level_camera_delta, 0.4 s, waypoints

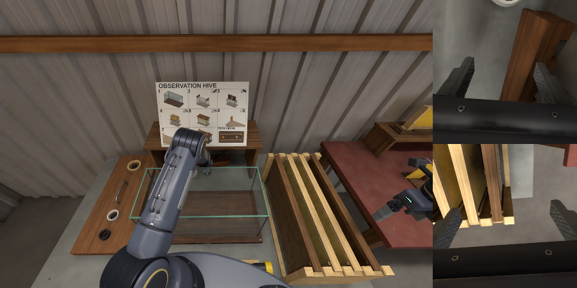R 528 490 191, 0 100 0, 100 0 1, 110. L -59 826 623, 5 90 43, -22 -41 89, 74. Base. Camera 890, 0 71 71, 100 0 0

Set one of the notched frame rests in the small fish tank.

R499500500 L459500532516511504500 B500500500
